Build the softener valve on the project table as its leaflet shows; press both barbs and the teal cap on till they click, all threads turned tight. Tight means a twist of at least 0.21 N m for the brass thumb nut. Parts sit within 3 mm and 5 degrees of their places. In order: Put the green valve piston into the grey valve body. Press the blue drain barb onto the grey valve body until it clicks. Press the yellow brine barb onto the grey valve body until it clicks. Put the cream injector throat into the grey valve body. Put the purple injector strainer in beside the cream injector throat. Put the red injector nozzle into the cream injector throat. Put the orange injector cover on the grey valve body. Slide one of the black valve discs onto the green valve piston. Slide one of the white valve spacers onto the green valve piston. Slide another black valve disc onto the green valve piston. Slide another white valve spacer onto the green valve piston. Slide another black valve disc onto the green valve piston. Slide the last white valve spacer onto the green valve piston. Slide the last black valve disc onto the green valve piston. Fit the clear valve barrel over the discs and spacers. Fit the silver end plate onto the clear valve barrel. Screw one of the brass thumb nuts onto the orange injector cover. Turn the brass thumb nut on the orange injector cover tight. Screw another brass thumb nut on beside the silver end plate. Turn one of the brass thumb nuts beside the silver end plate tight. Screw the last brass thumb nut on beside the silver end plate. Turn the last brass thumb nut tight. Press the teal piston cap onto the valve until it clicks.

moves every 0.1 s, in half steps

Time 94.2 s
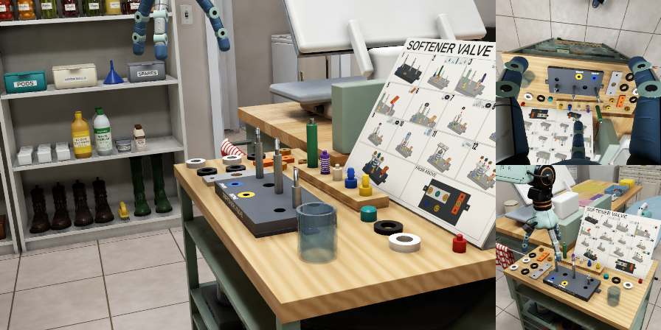C515 R471513478500600500511500599142t500418647i571541647m429541647e387432466

hold
B504499504
B515498513
B529497525
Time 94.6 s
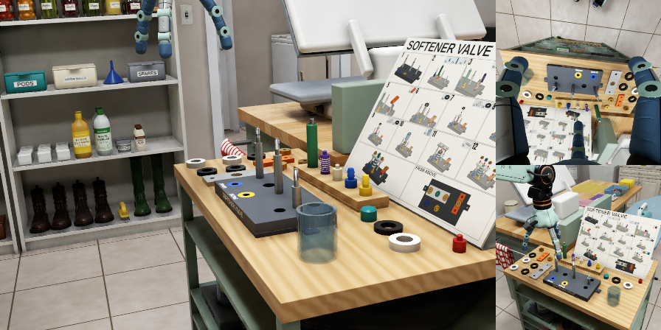C515 R473512480501600500509500600142t500418647i571541647m429541647e390432466

B543496536
B552495545
B558495550
B560495552
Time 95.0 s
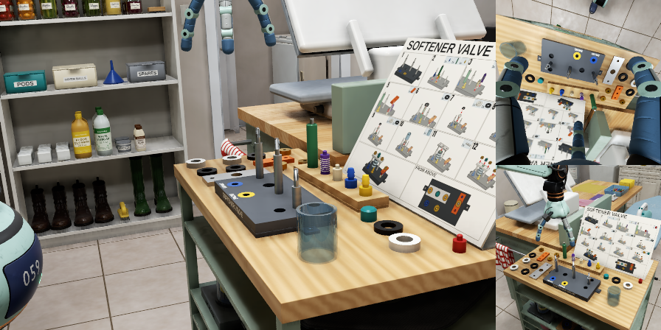C515 R492513488500600500497500600142t500418647i571541647m429541647e411432465

B557496550
B551496544
B541496536
B529497526
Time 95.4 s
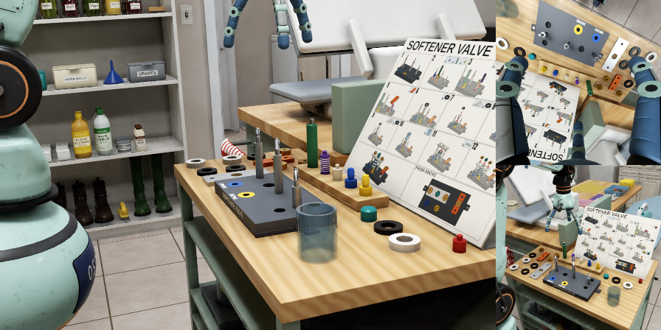C515 R512513502500600500482500598142t500418647i571541647m429541647e433432467

B515499513
hold
hold
hold
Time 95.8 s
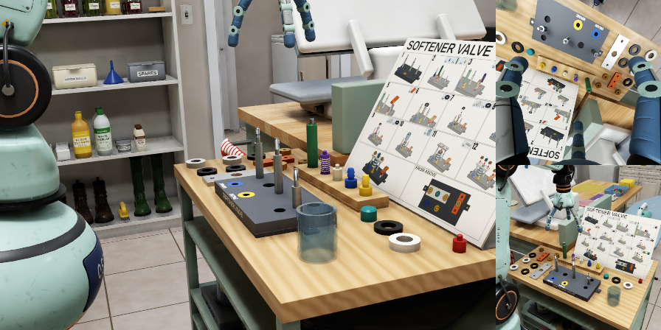C515 R512513504500600500481500598142t500418647i571541647m429541647e436432468

hold
hold
hold
hold
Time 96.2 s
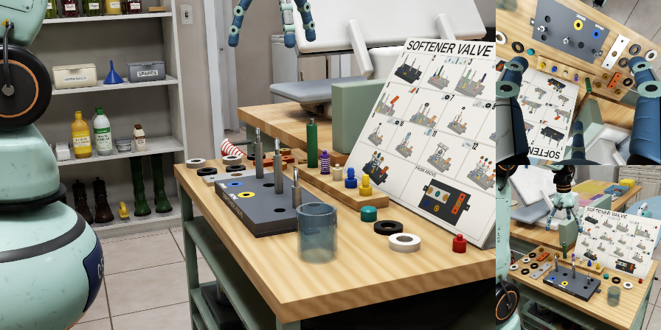C515 R512513504500600500481500598142t500418647i571541647m429541647e436432468

R504510508t500507500i494497500m506497500
R511522518500502500500t500512500i490494500m510494500
R519538533500506500500t500511500i490494500m510494500
R525552543500510500500t500509499i491495499m509495499
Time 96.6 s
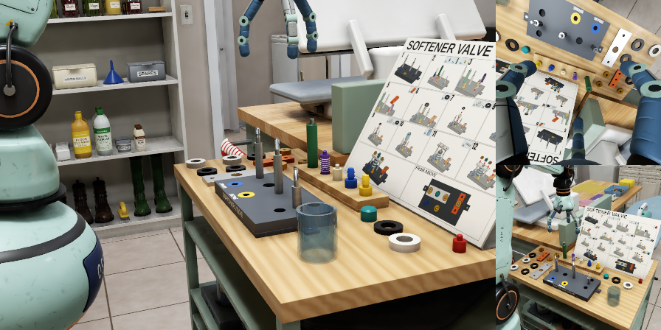C515 R515518508500600500483500599126t500429647i561535647m439535647e440433470

R531564553500514500500t500506500i491495500m509495500
R534572561500516500500t500505500i490495500m510495500
R536576563500516498500t500505500i490494500m510494500
R536576561502516498500t500507500i490494500m510494500
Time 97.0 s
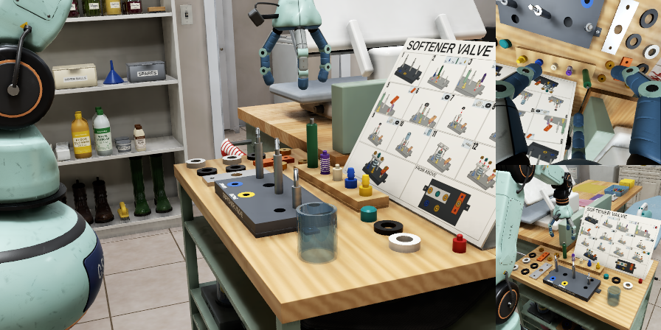C515 R522533520500600499494501600104t500436647i550529647m450529647e453440479

R533566553502516500500t500508500i490494500m510494500
R529558549500512500500t500508500i490494500m510494500
R521542535500506498500t500508500i490494500m510494500
R511528522t500508500i490494500m510494500
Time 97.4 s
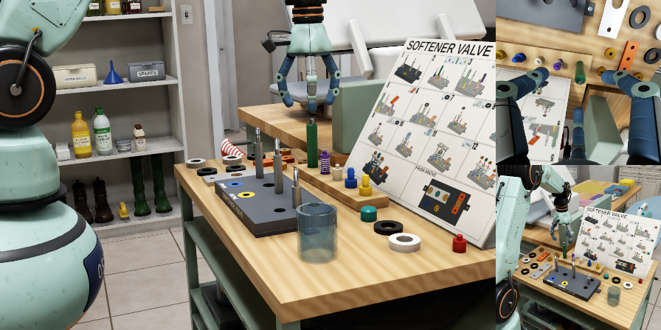C515 R528545531500600499503501600080t500446647i539522647m461522647e462448487

R504512510t500509500i489494500m511494500
R502504504t500511500i489494500m511494500
Rt500512500i489494500m511494500
Rt500512500i495497500m505497500
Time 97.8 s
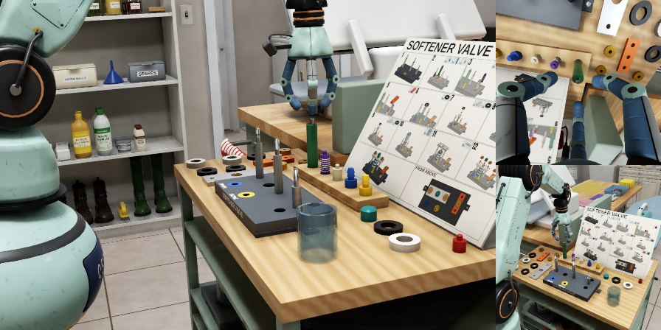C515 R529547532500600500503500600049t500461647i525515647m475515647e463449488

Rt500512500i495497500m505497500
Rt500513500
Rt500506498i490494496m510494496
Rt500516493i477487488m523487488
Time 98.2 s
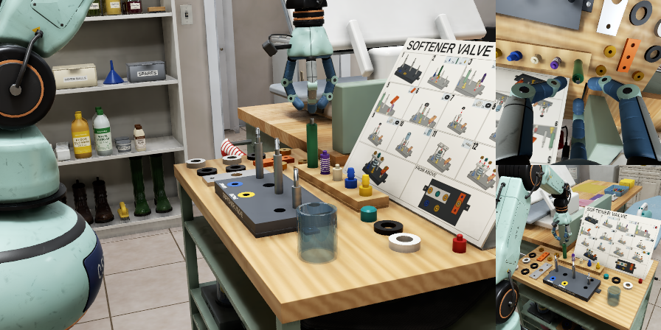C515 R529547532500600500503500600029t500473646i518510645m482510645e463449488

R500504500t500504499i495497498m505497498
R500514498t500511497i491495496m509495496
R500524498t500495504i513507506m487508506
R502528500i511506505
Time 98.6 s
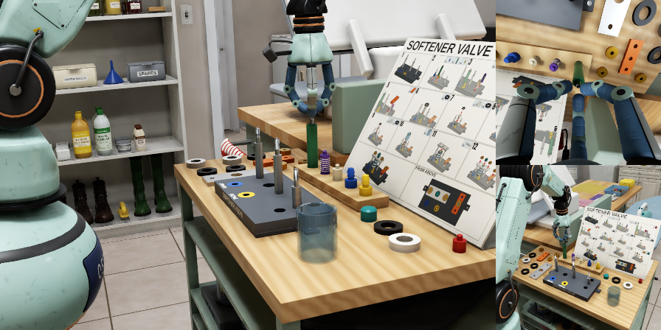C515 R529550532500600500503500600011t500482644i510506642m490506642e464450489

R502530500m489506505
R500532500500502500500
R498532500
R498532500
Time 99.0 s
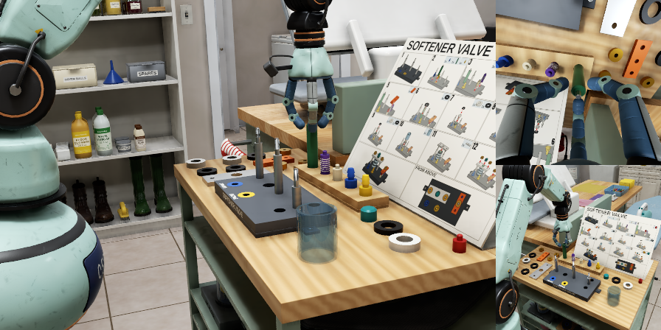C515 R529557532500600500504500600032t500476647i520512647m479512647e466452490

R500530500
R500528500
R500522500
R500512500
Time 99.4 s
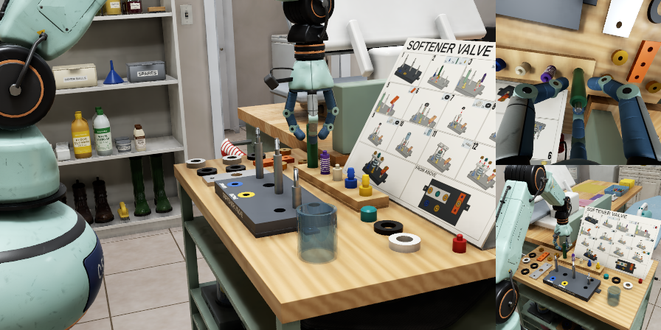C515 R529563532500600500504500600032t500476647i521512647m479512647e468454491

hold
hold
Rt500504500i497498500m503498500
Rt500508500i494497500m506496500
Rt500508497i490494496m510494496
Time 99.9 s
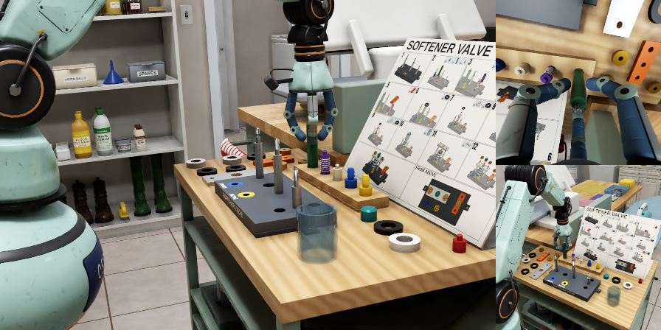C515 R529563532500600500504500600023t500481647i517510647m483510647e468454491

Rt500505500i495497500m505497500
Rt500501500i499500500m501500500
Rt500509497i490494495m511494495
Rt500517491i479488486m522488486
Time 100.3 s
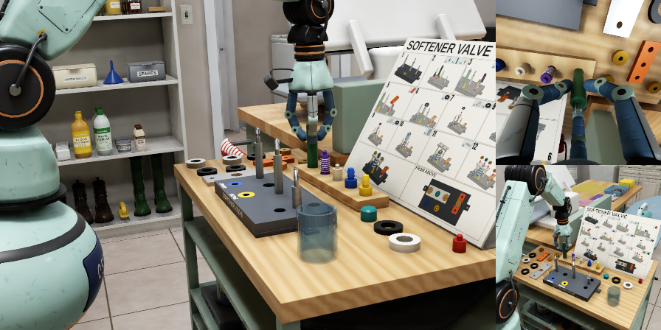C515 R529563532500600500504500600017t500484646i515508646m486508646e468454491

Rt500522487i473484480m528484480
R500498500i474485481m526485480
R500488500m526485481
R500472500
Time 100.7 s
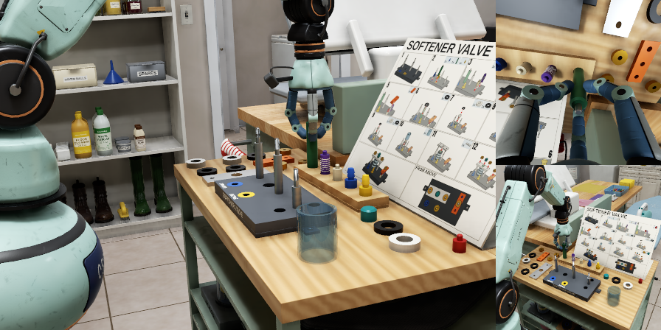C515 R529561532500600500504500600015t500485645i514508645m487508645e468454491

R494452492
R487436482502502500500
R469440461500506500500
R454454441500510500500
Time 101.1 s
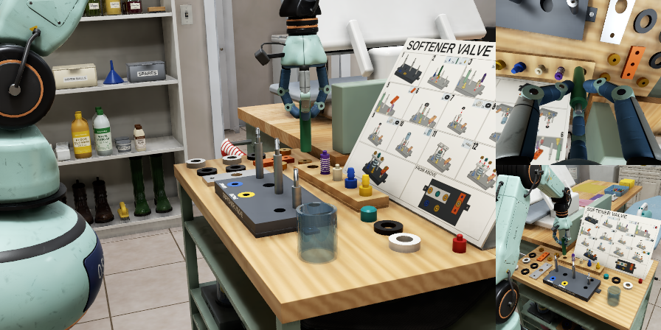C515 R524549526501600500507500600015t500485645i514508645m487508645e461447486

R444470424500512500500
R436482416500514502500
R438492420498514502500
R444500428498512502500
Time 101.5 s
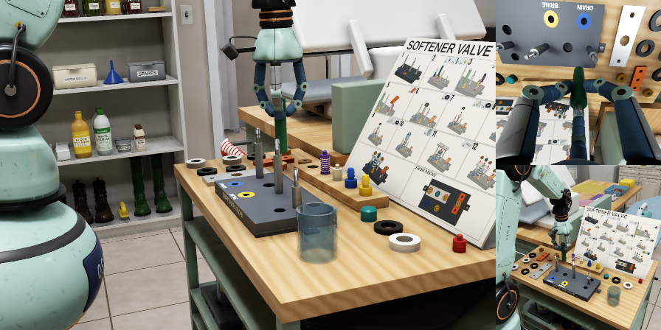C515 R511546509501600501517499599015t500485645i514508645m487508645e448437475

R458520443500510500500m525484481
R471542461500506500500
R485548480498504502500
R494540494
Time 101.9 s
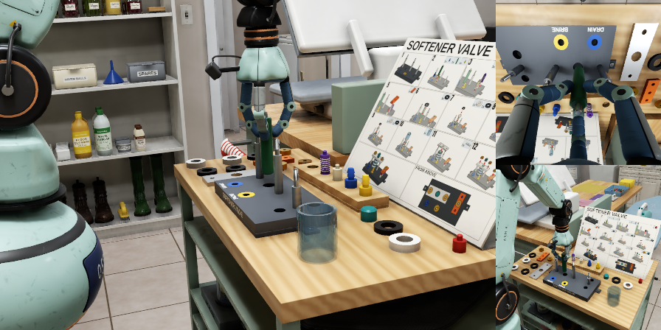C515 R506554501500600500522500598015t500485645i514508645m487508645e446436472

R498526498
R500514498
R500506500
hold
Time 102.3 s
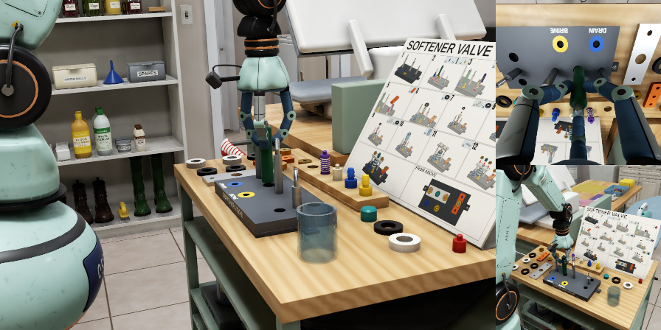C515 R505557501500600500522500598015t500485645i514508645m487508645e448437473

hold
hold
R502502500
R502504500498500500500
R502506500
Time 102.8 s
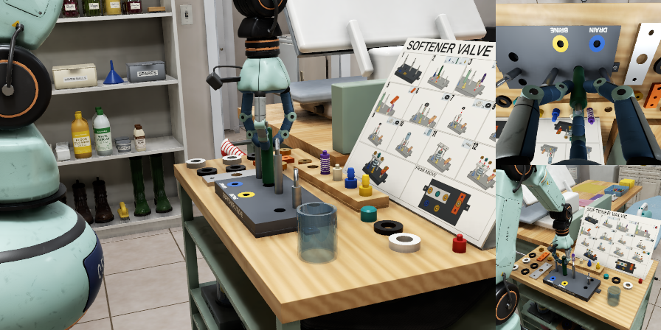C515 R506558501500600499521501598015t500485645i514508645m487508645e448437473

R502508500
R500508500
R500508500
R500510500
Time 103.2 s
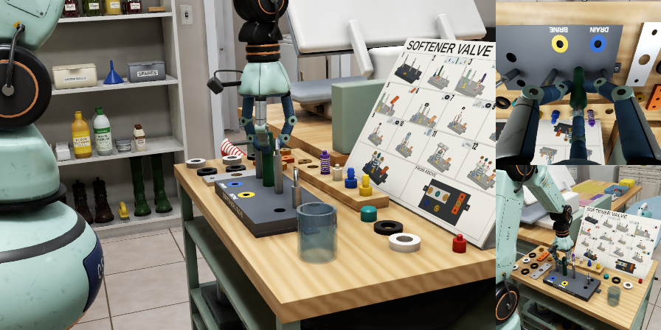C515 R506560501500600499522501598015t500485645i514508645m487508645e450438474

R500510500
R500510500
R500510500
R500508500
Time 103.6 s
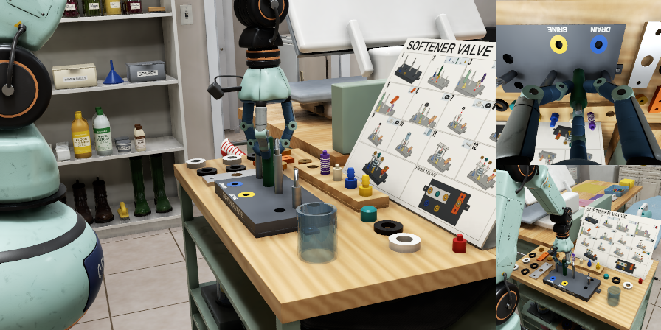C515 R506562501500600499522501598015t500485645i514508645m487508645e451438475

R500508500
R500510500
R500510500
R500512500
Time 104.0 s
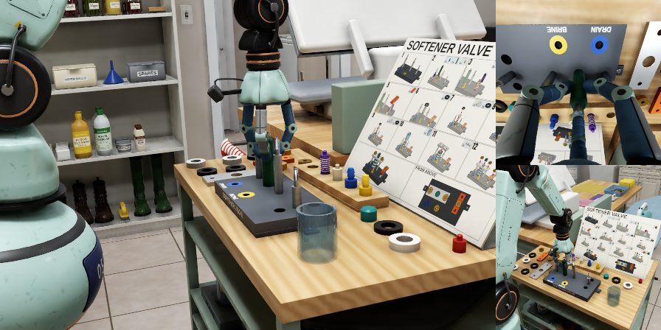C515 R506563501500600499522501598015t500485645i514508645m487508645e452439475

R500516500
R500500500
hold
hold
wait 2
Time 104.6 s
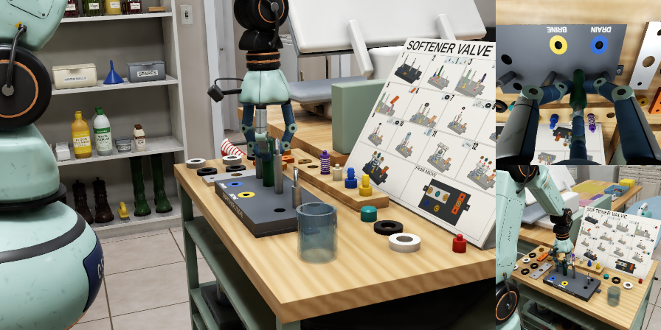C515 R506563501500600499522501598015t500484645i514508645m487508645e452439475

hold
R500500500500502500500t500516492i480489488m520489487
Rt500505498i493496497m507496497
Rt500499500i501500500m499500500
R500498500t500497500i502501500m498501500
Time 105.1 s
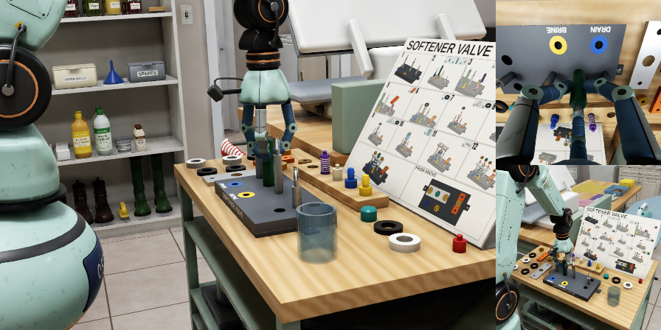C515 R506563501500600499522501597017t500484646i514508645m486508646e452439475

R500488500i502501500m498501500
R500472500
R500448500
R502430500m499500500
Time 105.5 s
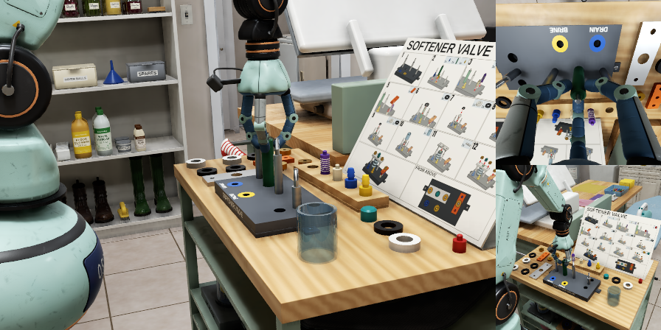C515 R506557501500600499522501597022t500481646i516509646m484509646e448437473

R510426498t500499500i501501500m499501500
R522438497500496500500t500498500i502501500m498501500
R540462493500494500500t500497501i502501501
R556492490500492500500i502501501m498501501
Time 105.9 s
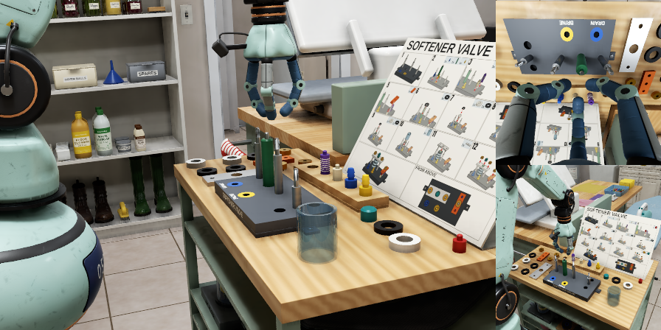C515 R509544501501600500520500598024t500480646i518510646m483510646e444435471

R570524488500490500500
R580546488500488500500
R582558488500486500500
R578562486500486500500
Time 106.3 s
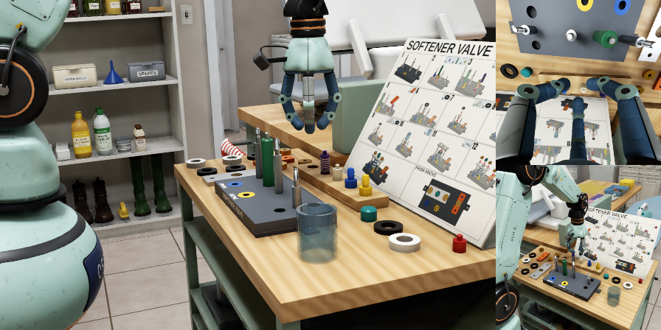C515 R525550498500600500513500599027t500478646i519511646m481511647e459442474

R570560488502488498500
R560552492502490498500
R544538493
R528524495
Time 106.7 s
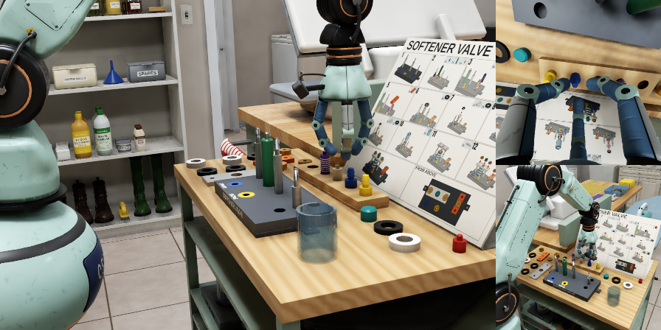C515 R540563496499600500504500600028t500478646i519511646m481511647e472452475

R514512498
hold
R500500500
hold
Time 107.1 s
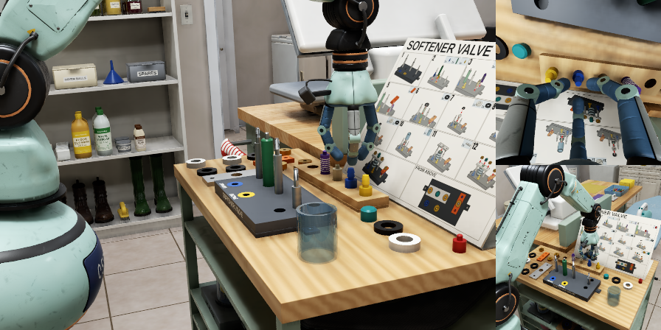C515 R542564496500600500504500600028t500478646i519511646m481511647e473454476

R500502500m501500500
R500514500t500506498i493496497m508496497
R502528502t500502500i498499500m502499500
R502536502t500508497i490494495m510494495
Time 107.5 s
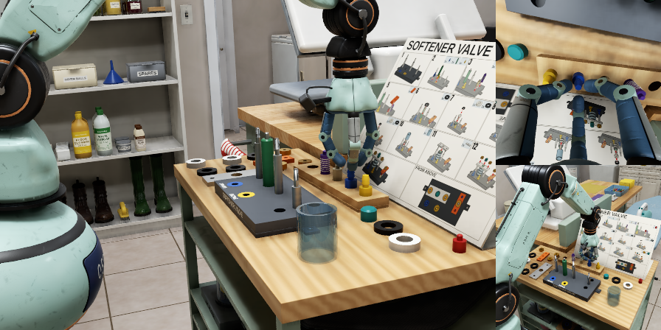C515 R543568496500600500504500600020t500481646i515509645m485509646e475455476

R500534500t500498501i502501501m499501501
R500520500t500498501m497501501
R500506500
Rt500499501
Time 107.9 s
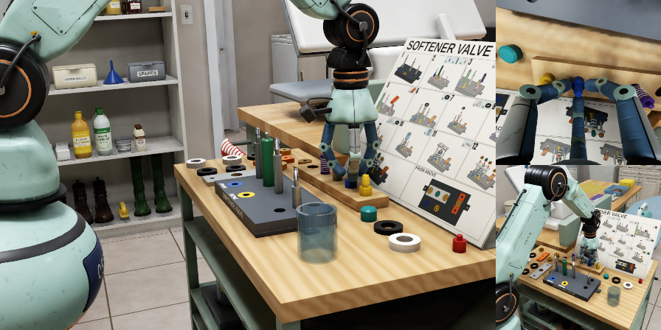C515 R543572496500600500504500600023t500480647i517510646m483509646e477457476

Rm499501501
Rt500505500i497498501m503498501
hold
Rt500505500i496498500m505497500
Rt500505500i495497500m505497500
